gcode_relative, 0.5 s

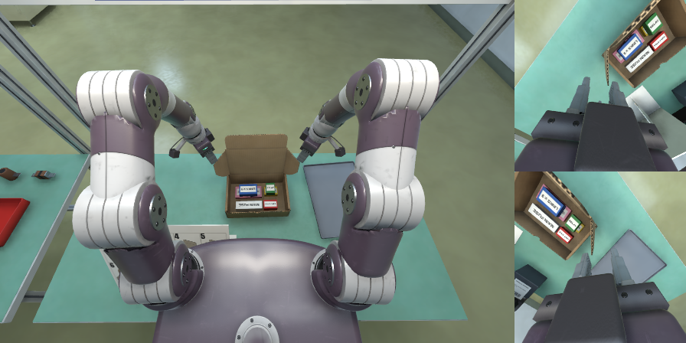R 478 -174 250, 11 16 -98, 83 -56 0, 39. L 471 175 250, 9 -16 -98, -81 -58 2, 38. Base. Head 0 58. Camera 11 0 880, 53 0 -85, 0 -100 0

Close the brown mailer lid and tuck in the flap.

T1 G91 G1 X35.3 Y-12.4 Z-35.0 A6.4 B-6.2 C27.7 S55.9
T2 G91 G1 X36.6 Y13.9 Z-33.8 A-6.8 B-7.1 C-27.3 S56.0
